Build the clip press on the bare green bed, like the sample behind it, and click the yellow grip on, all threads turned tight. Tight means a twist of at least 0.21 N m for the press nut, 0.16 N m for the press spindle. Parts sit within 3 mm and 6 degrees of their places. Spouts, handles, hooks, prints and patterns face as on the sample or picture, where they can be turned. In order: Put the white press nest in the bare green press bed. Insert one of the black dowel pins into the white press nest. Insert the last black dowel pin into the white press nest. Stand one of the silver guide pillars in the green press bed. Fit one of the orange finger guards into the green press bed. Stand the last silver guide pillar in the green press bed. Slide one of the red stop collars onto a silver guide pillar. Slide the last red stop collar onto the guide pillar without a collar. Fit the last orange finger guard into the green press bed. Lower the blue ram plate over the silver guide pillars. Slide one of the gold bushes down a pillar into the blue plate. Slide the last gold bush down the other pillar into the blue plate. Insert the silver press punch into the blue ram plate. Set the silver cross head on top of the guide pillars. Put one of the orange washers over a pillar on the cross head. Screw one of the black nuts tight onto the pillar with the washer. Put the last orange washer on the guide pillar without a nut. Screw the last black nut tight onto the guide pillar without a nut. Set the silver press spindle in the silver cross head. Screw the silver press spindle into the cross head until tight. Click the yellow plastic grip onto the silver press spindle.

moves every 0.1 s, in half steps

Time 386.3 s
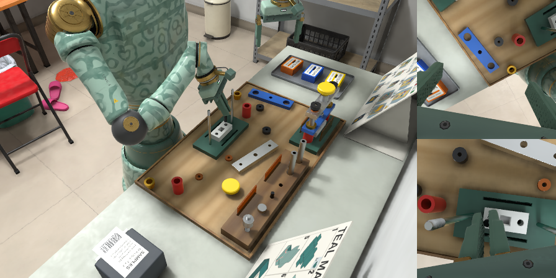C545 R510682460540591488470500404008e445651411 L550640492500600499401500486110e556613558

R503518499499500497500 L505498460498496499460e501490469
R501518498 L509508432496494499460e500490450
R498510499 L514522411491492499467e496502437
R500508500 L517532398489490498500e489522426
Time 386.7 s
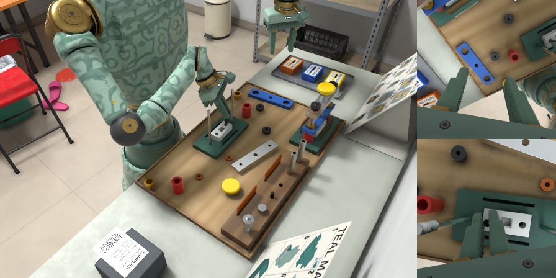C545 R510685460541590487470500404008e443652412 L552641482500600497402500482048e556612549

R500508500 L518538394488490497500
R499512502 L518542394488490497500
R498518499 L517542396488488497500
R498524499 L517546396488488497500
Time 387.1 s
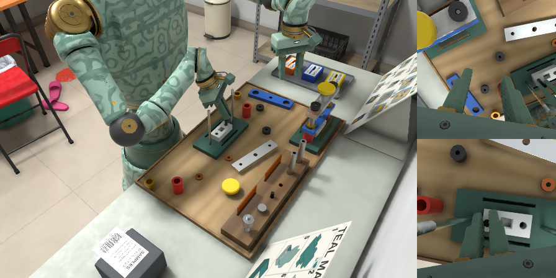C545 R510687460542590487470500404008e442653412 L556650457503599489403500474038e551620531

R500524500 L518548397488490497500
R500518500 L517550398489490495500
R500514500 L518554401489490495500
R501510498 L518556404489490495500
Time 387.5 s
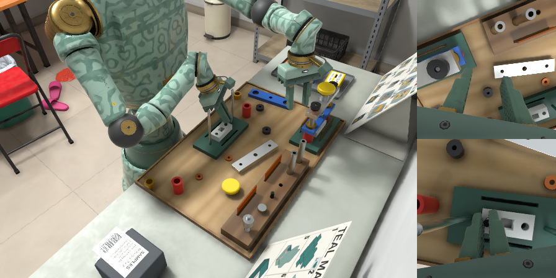C545 R510690460542590487470500404008e441655413 L560661436506598483406500467038e540625513

L518558408489490495500
R503504499 L513554430489490495500
R502504501 L508546455492494494500
R501504503 L504528479495496497500
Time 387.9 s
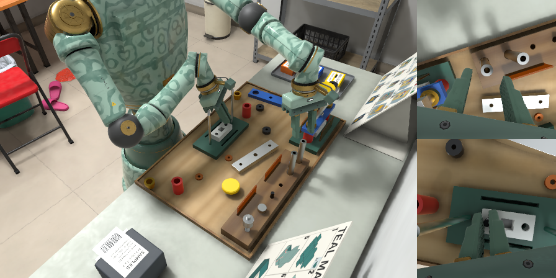C545 R510691460541590488471500404008e441655413 L562672421509597478408500461038e530622500

L503510492
R498504503
L500498500498500499500
R497504501
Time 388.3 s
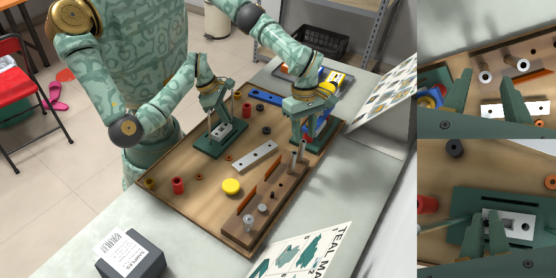C545 R510691460542590487470500404008e441655413 L563673420510597477408500460038e529622500

R498504499
hold
R499504497 L500500500
R501506498
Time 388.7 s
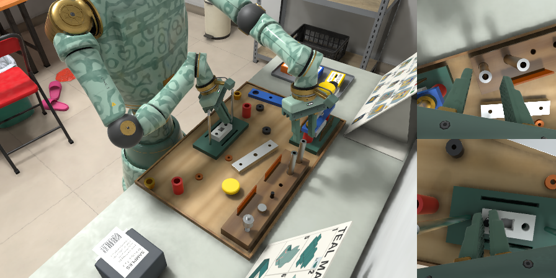C545 R510691460542590488471501404008e441655413 L563673420510597477408500460038e530623500

R500508500
R500514500 L500500500
R500520500
R500522500
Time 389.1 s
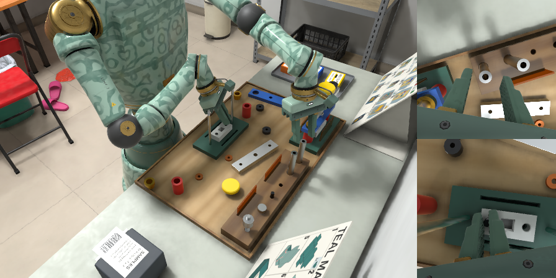C545 R510692460542590487470500404008e440655413 L563673420510597477408500460038e530623500

R500522500
R500520500
R500522500
R500524500
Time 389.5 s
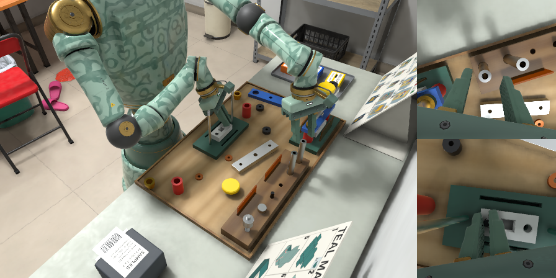C545 R510694460543590487471500404009e440656413 L563673420510597477408500460038e530622500

R500520500
R500510500
R500502500
R500500500
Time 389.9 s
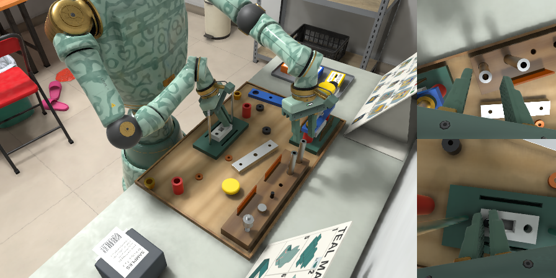C545 R510694460542590487471500404008e440656413 L563674420510597477408500460038e530623500

hold
hold
hold
hold
hold
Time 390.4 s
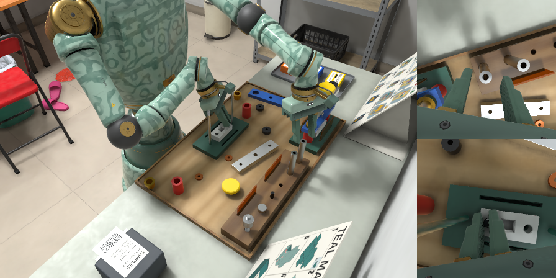C545 R511694460541590487470500404008e440656413 L563673420510597477408500460038e530623500

R500498500500500500516 L500520500
R502498501 L502538501500502500500
L500546500
R499496502 L500538500
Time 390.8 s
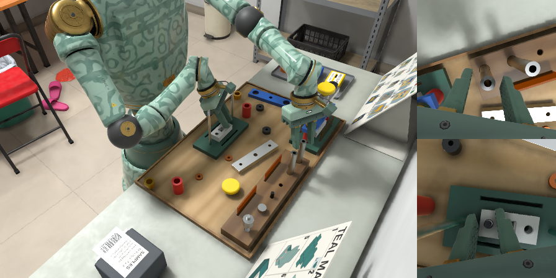C545 R511694460541590487470500404024e440656413 L563681420510597477408500461038e528624499

R497476501 L498522499
R497452501500502500500 L500508500
R500434500
R503430495
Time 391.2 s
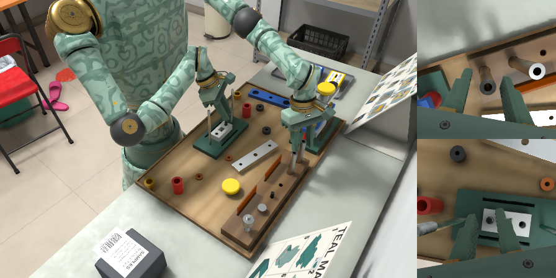C545 R511683459541590487470500405024e443653412 L563683420510597477408500461038e527625498

R512440472500502500500
R522456445
R531474422499504502500
R537486409
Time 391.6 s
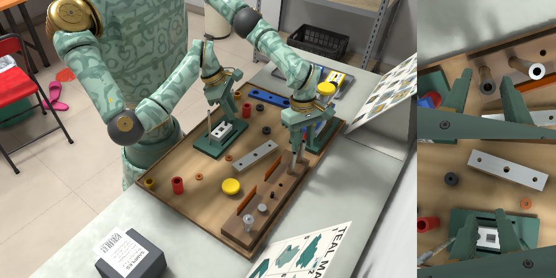C545 R516675447540590486468500405024e444647407 L563683420510597477408500461038e527625498

R539496406500502500500
R538502403500502500500
R538506403498504499500
R538510403
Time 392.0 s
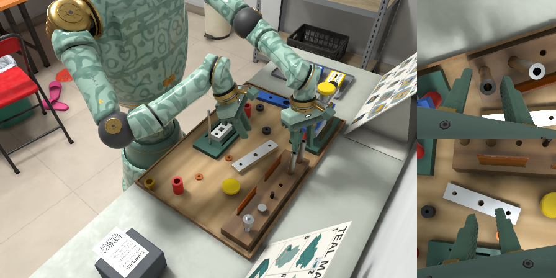C545 R524676426540591485466500406024e440644402 L563683420510597477408500461038e527625498

R537512405498502499500
R537514405500502500500
R538518403500504500500
R539520406
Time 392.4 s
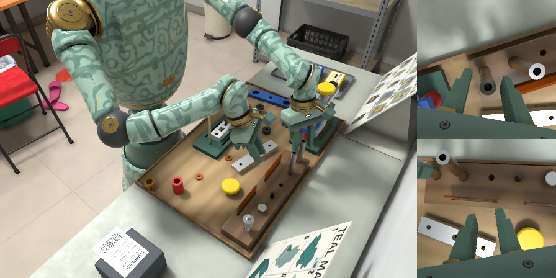C545 R532680406539591485464500407024e440642401 L563683420510597477408500461038e527625498

R537522409498504499500
R535524415
R527526434
R517524456498502499500
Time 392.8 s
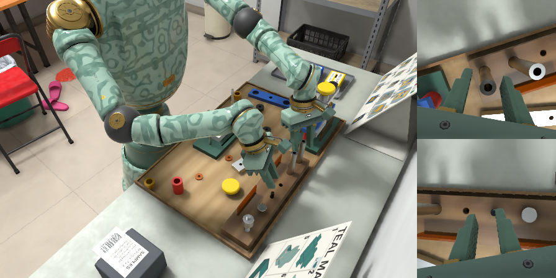C545 R539685389539591485463500407024e445639402 L563683420510597477408500461038e527625498

R507514478 L499498502
R502504494
hold
hold
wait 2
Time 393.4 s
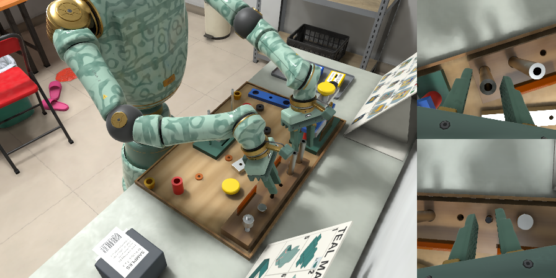C545 R540686388539591484462500407024e446639403 L563683420510597477408500461038e527625498

R501514503500500500506
R501530503
R500536500
R498532499
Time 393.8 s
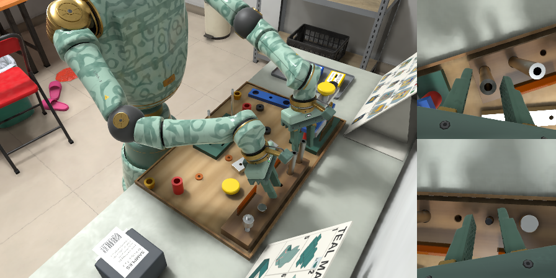C545 R540692388539591484462500407030e446641404 L563683420510597477408500461038e527625498

R497518501
R499506502
hold
hold
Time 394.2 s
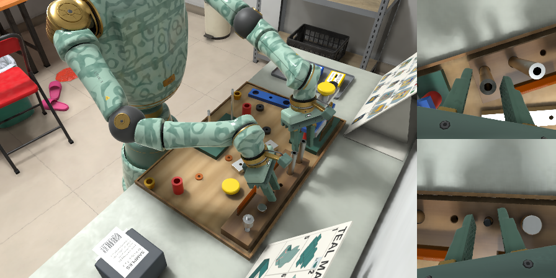C545 R540694388539591484462500407030e446642405 L563683420510597477408500461038e527625498

R500498500500500500470
hold
hold
hold
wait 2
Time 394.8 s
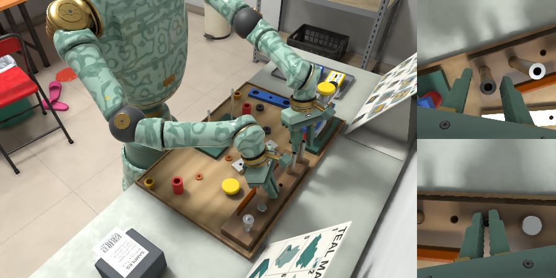C545 R540694388539591484462500407008e446642405 L563683420510597477408500461038e527625498

R497494501
R497478501
R499460502
R497446505
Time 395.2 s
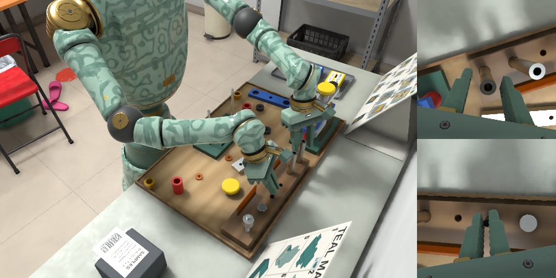C545 R540689388539591484462500407008e446641404 L563683420510597477408500461038e527625498

R496440514
R488442543
R477450574
R465466592
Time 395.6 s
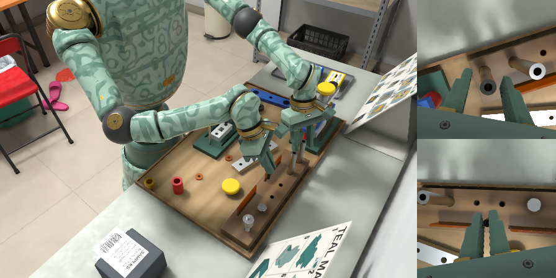C545 R536677399539590483462499407008e444639402 L563683420510597477408500461038e527625498

R460478600
R452488600502506501500e487510498
R448492600502514501500
R443496597502520501500
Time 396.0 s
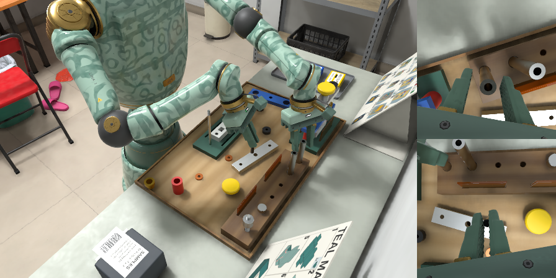C545 R526674419538590481456500410008e441642401 L563683420510597477408500461038e527625498

R440502594502526501500
R436508592502530501500
R433512590501530503500
R430518583501528503500
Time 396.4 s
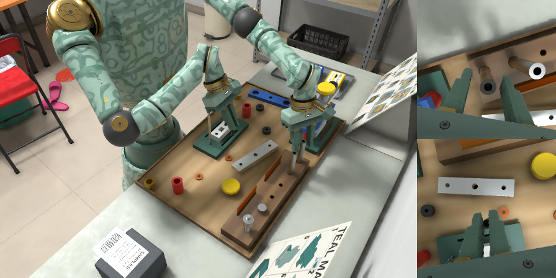C545 R513676438534590474438500421008e442644404 L563683420510597477408500461038e527625498

R430524576500528500500
R442530558500524500500e511512519
R460532538502518501500
R478524519502510501500
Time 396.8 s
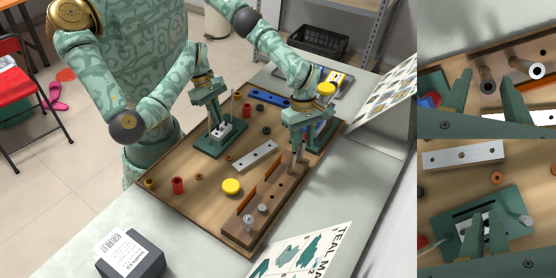C545 R502682448530590469427500431008e445647408 L563683420510597477408500461038e527624498

hold
hold
hold
R501508503
R501516503
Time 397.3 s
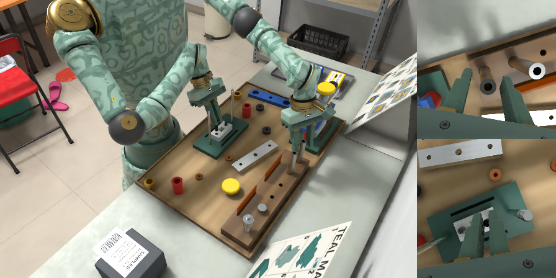C545 R502683449529591469427500432008e444648408 L563683420510597477408500461038e527624498

R501516503
R499510502
R499508502
R500508500
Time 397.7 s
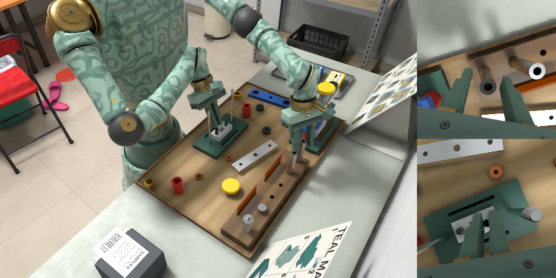C545 R502686449529591469427500432008e443650409 L563683420510597477408500461038e527624498

R500512500
R500516500
R499518502
R499520502
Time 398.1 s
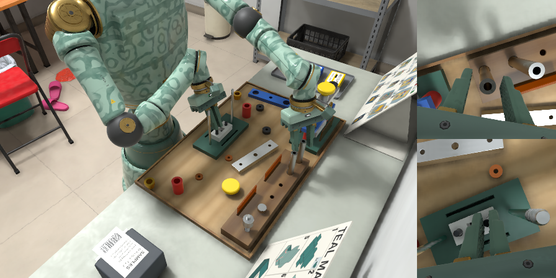C545 R502688449529590469427500432008e442651410 L563683420510597477408500461038e527624498

R499518502
R499516502
R500510500
hold
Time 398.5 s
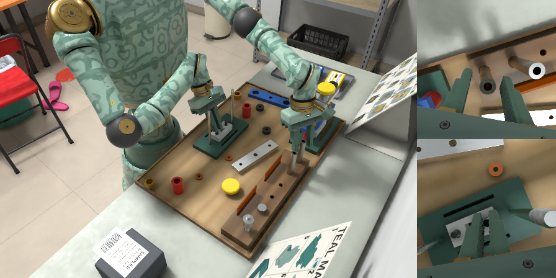C545 R502690449529590469427500432008e441652410 L563683420510597477408500461038e527624498

R502506501
hold
R499504504500500500500
hold
R498504503
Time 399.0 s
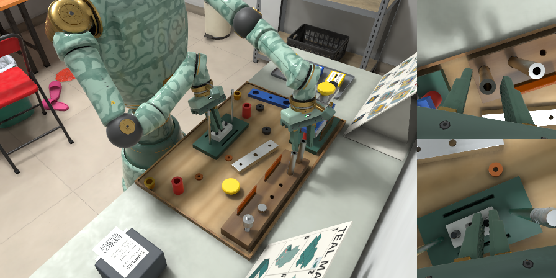C545 R502691449529590468427500432008e441652410 L563683420510597477408500461038e527624498

R496504502
hold
R497504501
R498504499
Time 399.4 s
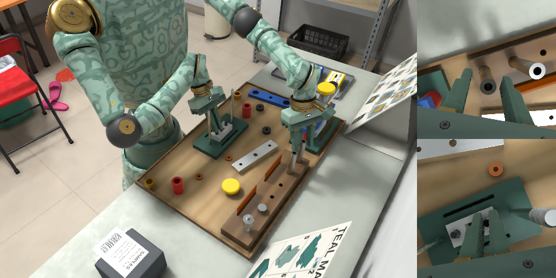C545 R502691449530590469427500432008e441652410 L563683420510597477408500461038e527624498

hold
R500506500
R499510502
R499516502
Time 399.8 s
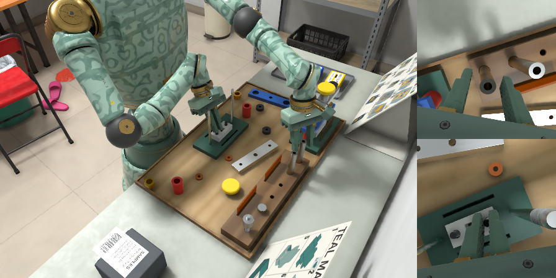C545 R502691449530590468427500432008e441652410 L563683420510597477408500461038e527624498

R499520502
R499522502
R499528502
R499532502
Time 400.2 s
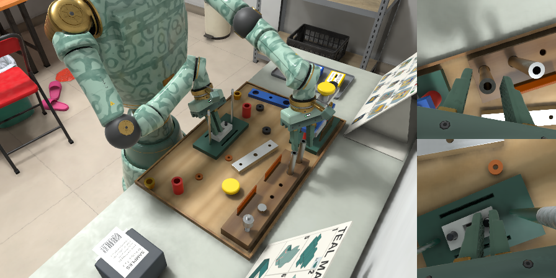C545 R502694449530590468427500432008e440653411 L563683420510597477408500461038e527624498

R499524502
R499520502
hold
R499510502
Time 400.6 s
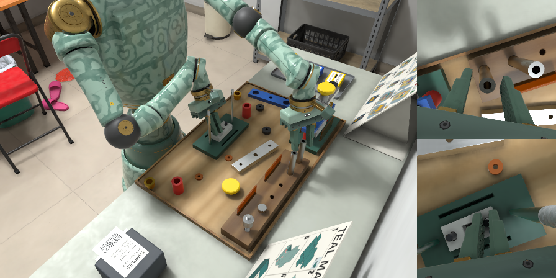C545 R502694449530590468427500432008e440654411 L563683420510597477408500461038e527624498

R499502502
R499500502
hold
hold
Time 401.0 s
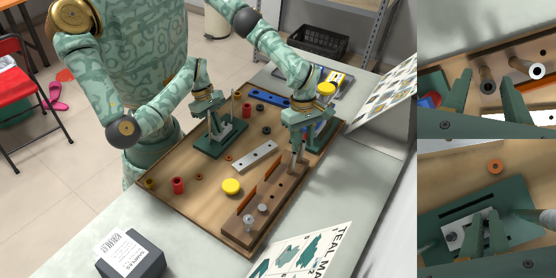C545 R502694449529590468427500432008e440654411 L563683420510597477408500461038e527624498

hold
R501500503500500500515 L499500502500500500462
R501498503
hold
R499498502 L500496500
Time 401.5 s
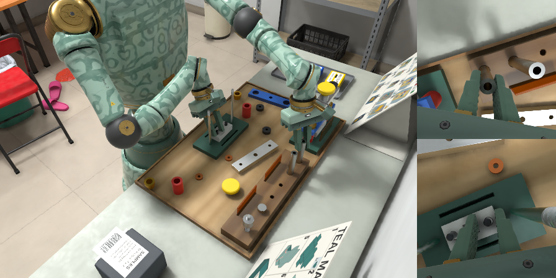C545 R502694449529590468427500432023e440654411 L563683420510597477408500461018e527625498

R487494508502492501500 L500480500
R471490514503482502500 L497458501
R453486505504474505500 L495448504
R442482490504468508500 L489446509
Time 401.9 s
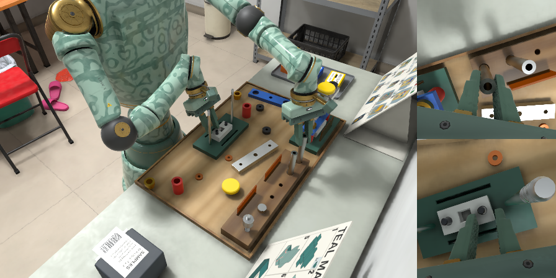C545 R498693451531591473433500426023e436653408 L563678420510597477408500461018e529624500

R442482471506464509500 L473444526
R448482456506464509500 L456442545
R458482448504464508500 L441442559
R467482442504464508500 L431442567e538520562
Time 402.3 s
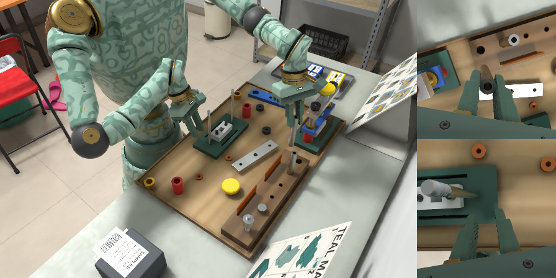C545 R486689442531594486457500410023e421647397 L555664428511597476408500461018e536630510

R476484436503464509500 L427444569
R485486432502464508500 L426446571502500501500
R496488430501464510500 L425446573
R503488430501464510500 L425448573
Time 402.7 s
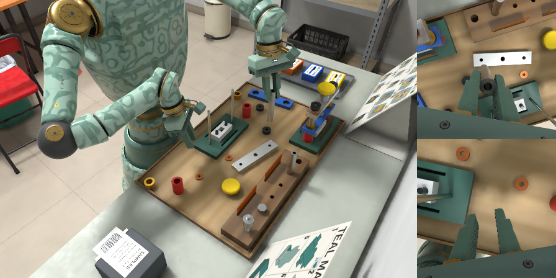C545 R483686428527596495482500402023e408638389 L539652443511596476408501461018e544628522

R512488431501464510500 L425450573
R517488432499464509500 L422454573e530448534
R524488435499464509500 L425458573e524446528
R531490436499462509500 L429462570e519444522
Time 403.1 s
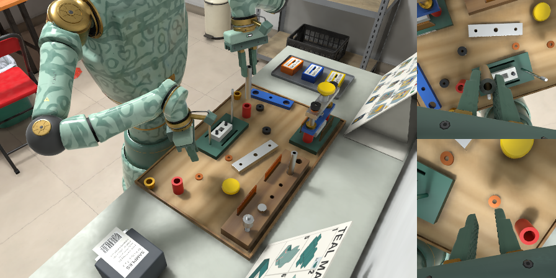C545 R485684415521598501505500400023e407632387 L525644456511596476408500461018e551617529

R537492441497462508500 L443476556
R542494444497464508500 L460488538
R545496446496464509500 L479496520
R550496447494464508500
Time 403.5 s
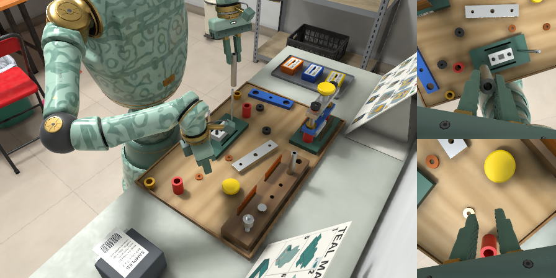C545 R494682402514599506532501405023e416631387 L515639466510597476408500461018e553611532

R554496452493464507500
R556498456493464507500
R558500457493464507500
R561502459493464507500
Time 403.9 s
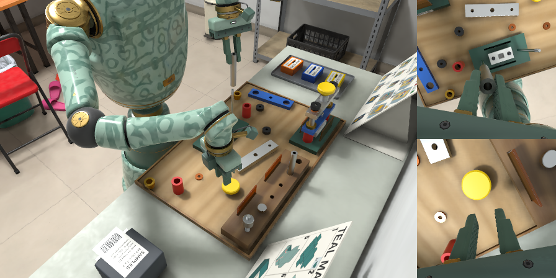C545 R507682391505600505559501419023e431630391 L515639467510597477408500461018e553611532

R563506463492464504500
R560510468492466504500
R547514476492472504500
R532514485493478503500
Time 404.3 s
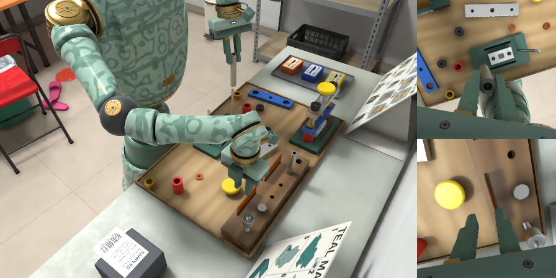C545 R519684384500600502576501435023e448628398 L515639467510597477408500461018e553611532

R516510494494488501500
R504504498496496499500
R500500500
hold
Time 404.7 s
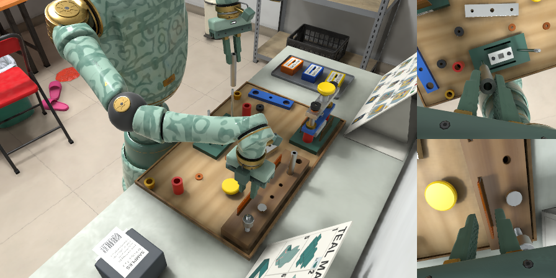C545 R521685383500600500580500440023e450628400 L515639467510597477408500461018e553611532

hold
hold
R498516499500500500503 L496512502
R498532499 L496522502
